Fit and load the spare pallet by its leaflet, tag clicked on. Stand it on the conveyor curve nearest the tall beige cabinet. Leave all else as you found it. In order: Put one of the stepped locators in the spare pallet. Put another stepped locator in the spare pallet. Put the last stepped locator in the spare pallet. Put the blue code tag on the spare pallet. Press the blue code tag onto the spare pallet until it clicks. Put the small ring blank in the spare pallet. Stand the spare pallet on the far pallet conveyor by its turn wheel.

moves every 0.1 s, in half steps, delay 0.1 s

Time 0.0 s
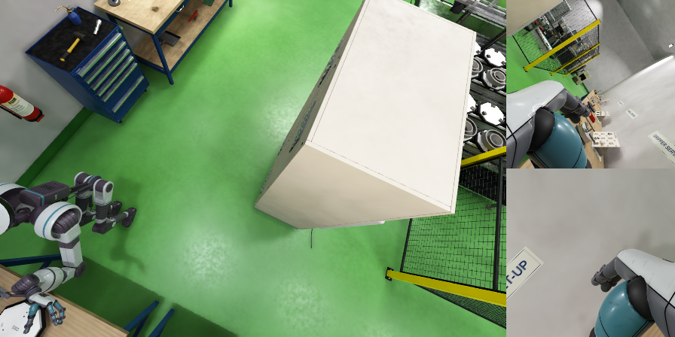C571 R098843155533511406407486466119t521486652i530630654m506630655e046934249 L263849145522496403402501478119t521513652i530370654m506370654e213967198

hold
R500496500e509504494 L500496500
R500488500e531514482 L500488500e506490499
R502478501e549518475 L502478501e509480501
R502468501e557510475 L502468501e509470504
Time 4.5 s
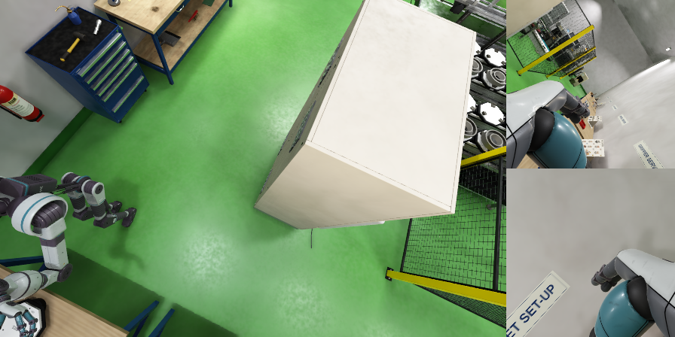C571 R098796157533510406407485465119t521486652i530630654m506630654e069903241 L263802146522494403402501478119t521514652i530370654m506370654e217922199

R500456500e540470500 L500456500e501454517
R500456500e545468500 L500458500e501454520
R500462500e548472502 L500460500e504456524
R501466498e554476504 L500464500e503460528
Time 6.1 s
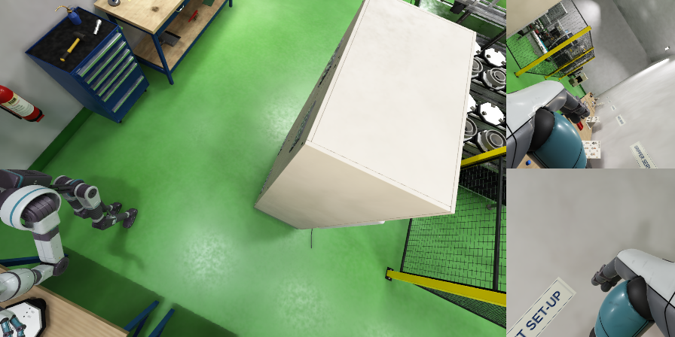C571 R098784156533511406407486466119t521486652i530630654m506630654e093894242 L263790145522495403402501478119t521514652i530370654m506370654e218907210

B502518497
B502522497
B502525497
B502528496
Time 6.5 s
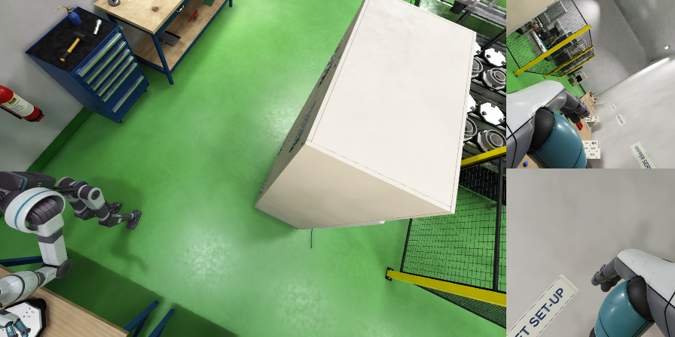C571 R105784153532511406407486466119t521486652i530630654m506630654e099894240 L269790141521495402402501479119t521514652i530370654m506370654e224907207

B503530496
B503533495
B503536495
B503538495
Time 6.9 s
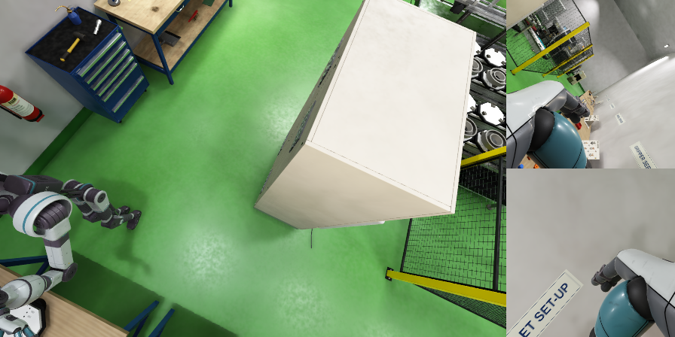C571 R114784149531510406406486468119t521486652i530630654m506630654e109894236 L279790135520495402402501480119t521514652i530370654m506370654e234907202

B503539495
B504540494
B504540494
B504540494
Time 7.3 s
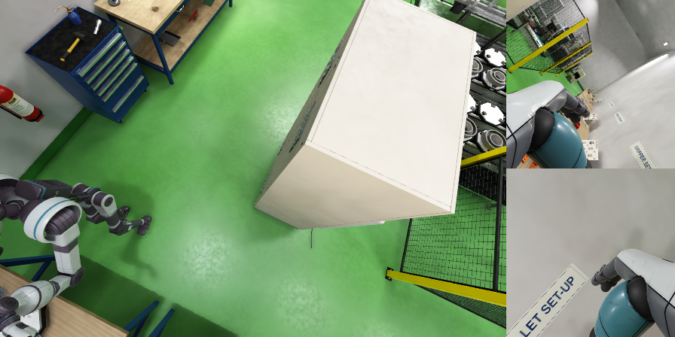C571 R125783145530511405406486469119t521486652i530630654m506630654e123894231 L290790128519495402402501481119t521514652i530370654m506370654e247907195

B503540495
B503540495
B503539495
B503537495
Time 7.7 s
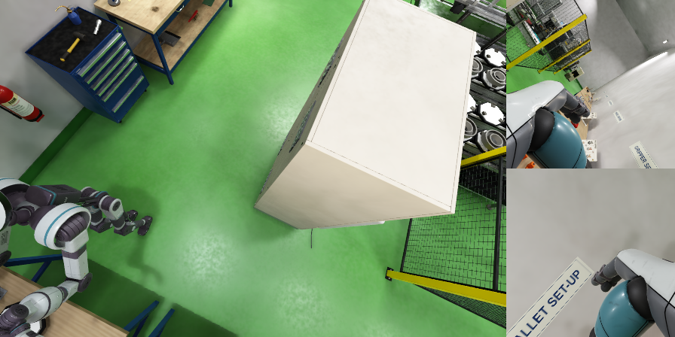C571 R139784138528511405405486471119t521486652i530630654m506630654e137894225 L303790118517495402401501483119t521514652i530370654m506370654e260907187

B503534495
B503531495
B503529496
B502526496
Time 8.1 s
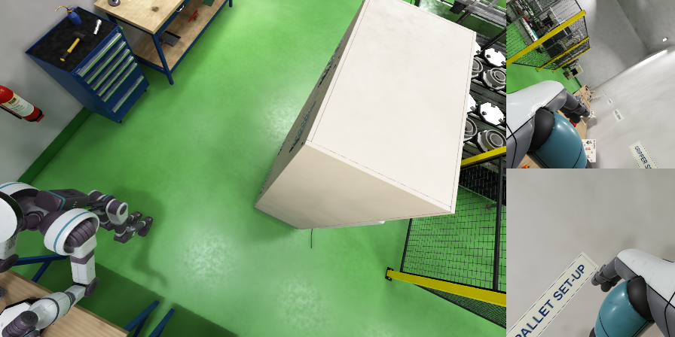C571 R150784133527511404405486472119t521486652i530630654m506630654e149894220 L313790111515495401401501485119t521514652i530370654m506370654e271907180

B502523497
B502519497
B501516498
B501511498
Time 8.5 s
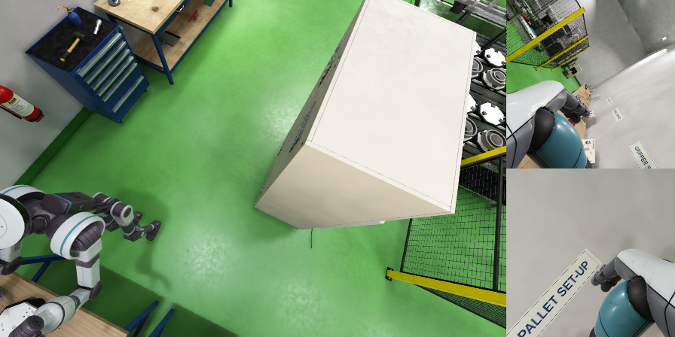C571 R157783130526511404405486473119t521486652i530630654m506630654e157894216 L320790106515495401401501485119t521514652i530370654m506370654e279907175

B501507499
hold
hold
hold
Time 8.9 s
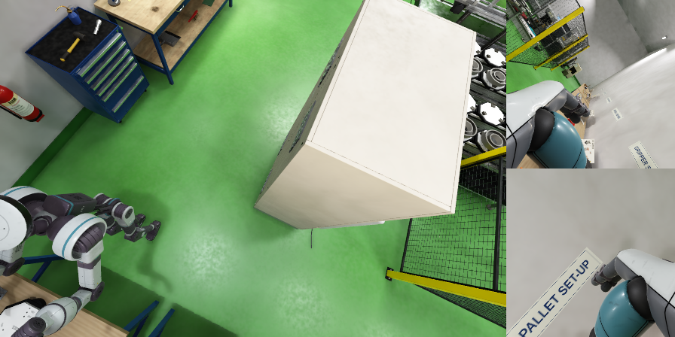C571 R158783129526511404405486473119t521486652i530630654m506630654e159894215 L322790105514495401401501486119t521514652i530370654m506370654e282907174

hold
hold
hold
R485522509503496502500t500503501i500497501m500496500e451506542 L491480503490500482500t500497501i500503501m500503500e578518498
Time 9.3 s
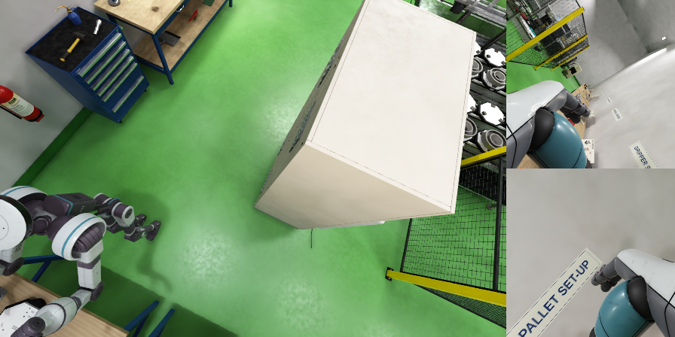C571 R158783129526511404405486473119t521486652i530630654m506630654e159894215 L321790105514495401401501486119t521514652i530370654m506370654e281907174

R467546522507492504500t500506501i500493501m500493500e425518576 L476456508477502462500t500494501i500507501m500507500e658530499
R453564532508488505500t500510501i500490501m500490500e433532590 L457438515464502441500t500490501i500510501m500510500e694536515
R454566535510486506500t500511501i500490500m500490500e455538585 L441428522457506427500t500489500i500510500m500511500
R452570534511486505500t500510500i500491500m500489500e460536588 L426438531453508418500t500490500i500509500m500511500
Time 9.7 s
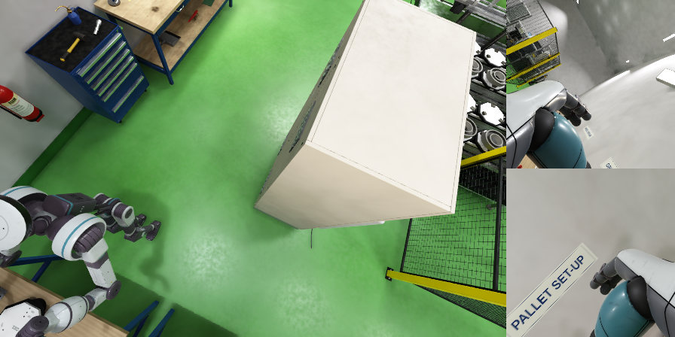C571 R151793133531516406407484467106t522495653i530620655m506622654e149897227 L315779107510474404405528483106t522505653i530380655m506378654e306911174

R451572532511488505500t500510500i500491500m500489500 L413454539452510415500t500490500i500510500m500511500
R451572532512488508500t500510500i500490500m500489500 L400476548452512415500t500490500i500510500m500511500
R452570534512488508500t500511500i500490500m500489500 L398492551456514417500t500489500i500510500m500511500
R458558528508488505500t500511500i500489500m500489500 L411510545464514427500t500489500i500510500m500511500e669446544
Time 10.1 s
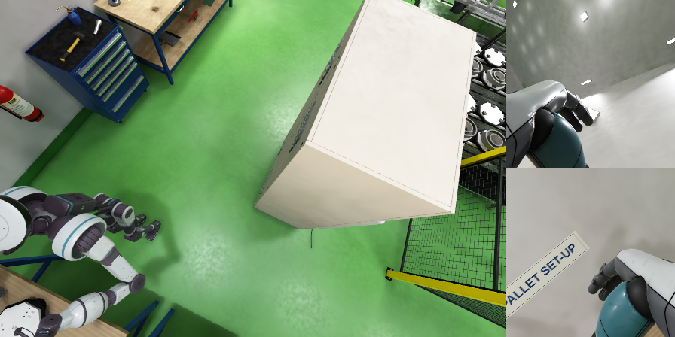C571 R143806139537524410410484459083t522506653i530610655m506609654e141905245 L299770115485450415429565474083t522494653i530391655m506391654e343912183

R467546522508490503500t500510500i500489500m500489500 L430518538472512439500t500489500i500511500m500511500e645438534
R472540518507492504500t500509500i500489500m500489500 L442522532475510446500t500490500i500510500m500505500
R473544516507494504500t500508500i500495500m500495500 L444528528477510447500t500498500i500504500m500505500
R469542518505494503500t500502500i500496500m500496500 L446534529477510447500t500498500i500503500m500504500e623402519
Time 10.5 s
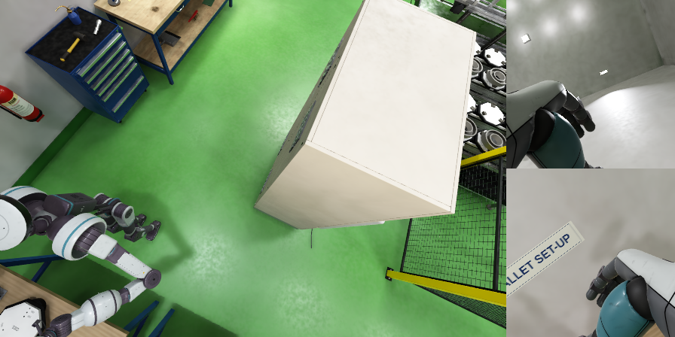C571 R135818145543531415415483451054t522520654i530594655m506594655e137908259 L281774124453447429464585460055t522480653i530405655m506403655e371901190

R471542519508492503500t500503500m500499500 L448538533480512447500t500502500m500501500e631370518
R471540519508492503500t500500499i500497500 L451542532480512447500t500495499i500505499m500501499e627346513
R471540519507492504500t500506499i500495499m500497499 L452548526484512447500t500499500i500501500m500501500e612330510
R470544517507492504500t499500500i500500499m499500500 L451556516489512447500t500498500i500501500m500501500
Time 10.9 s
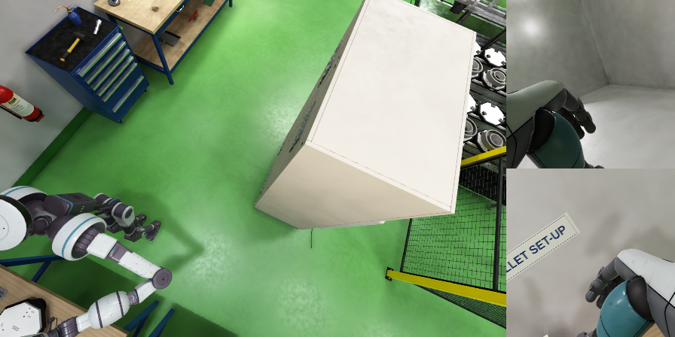C571 R130827149547535419418484445048t522523653i530591655m506592654e135910269 L269783131431458440492586449051t522478653i530409654m506406654e395878194

R470542517505492503500t500501500i500501500m500501500 L451554514490514446500i500498500
R472542518506494502500m500501500 L455558504496512450500
R472540518508494503500 L464556493505510456500
R475538517507494504500 L468558487513508458500
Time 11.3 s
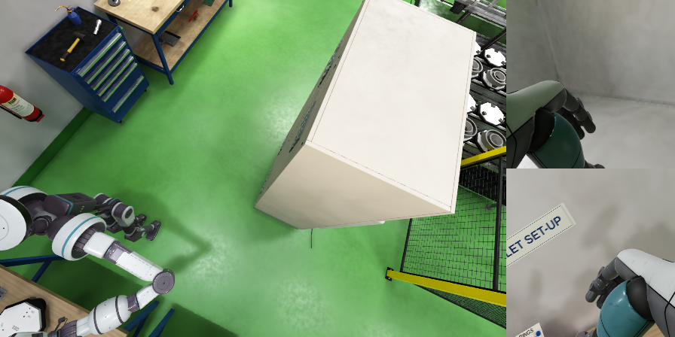C571 R125835153550539423421484441047t521524653i530591655m506592654e134911279 L261794134417479447515582444051t522478653i530407654m506407654e410846194

R476536515505494503500 L470556483511506460500
R477536514505494503500 L474552481513504465500
R480530513505494503500 L480546480514504471500
R480526513505494503500 L483544482515502474500
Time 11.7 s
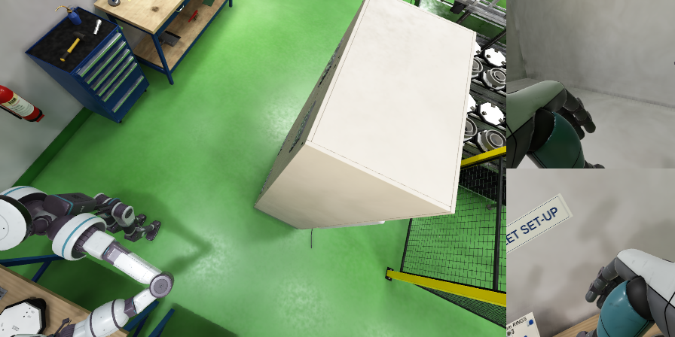C571 R119844157552544427424485437046t522525653i530591655m506592654e133911286 L254808130413509451536579451051t522478653i530407654m506407654e411835192

R481528511504494500500 L484546485515500474500
R481526511503496502500 L484544485513500475500
R481528514505496503500 L486542481514500478500
R481528514505496503500 L488544478516498479500
